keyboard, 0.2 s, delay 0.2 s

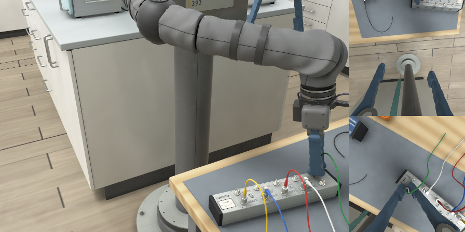R 300 485 590, 16 98 -8, -42 0 -91, 10. L 251 283 883, 0 100 0, -98 0 -21, 124. Camera 546, 0 52 86, 100 1 0

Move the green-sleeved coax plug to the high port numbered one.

R> a1 e24 x10
